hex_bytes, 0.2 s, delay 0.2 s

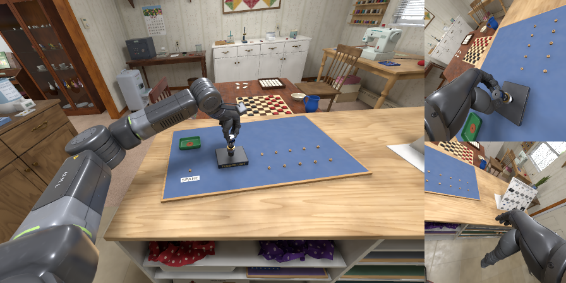R 410 193 66, 0 100 0, 52 0 86, 96, tips 15 -12 123, 21 106 124, 4 106 125, -13 107 122, -28 104 102. L 40 366 516, -1 100 0, -60 -1 -80, 17, tips 16 -32 124, 24 -63 125, 6 -64 124, -10 -40 59, -21 -40 53. Base. Head 31 29. Camera 493, -5 60 80, 100 8 0

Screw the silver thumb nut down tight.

8008008008008008000008008008008008008008008008008008008008008008007FF7F97FF8047FFC8EFA87F980D8078047EF8038017F48077FA7F67F37FD7FA7EF800800800800800
